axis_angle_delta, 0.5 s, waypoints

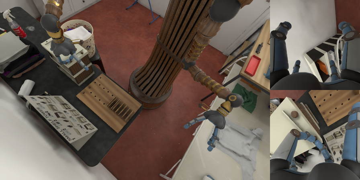R 770 -208 1047, 0 -1 -100, 91 41 0, 4, tips 0 -12 162, 139 0 164, 0 12 162, -145 0 158. L 380 664 1000, 81 14 -57, -40 -59 -71, 195, tips 0 110 179, 110 0 179, 0 -110 179, -110 0 179. Base. Camera 823 462 1803, -34 -29 -90, -80 60 10

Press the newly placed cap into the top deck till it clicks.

right position: 0.0 0.0 -0.9; rotation: 0.39 0.91 0.11 0.1; gripper: 0.6; thumb: 0.0 -0.1 0.1; index: 0.7 0.0 -0.6; middle: -0.1 0.1 0.2; ring: -0.1 0.0 -0.1
left position: 0.0 0.0 0.0; rotation: 0.78 0.63 -0.02 0.1; middle: 0.0 0.0 0.0
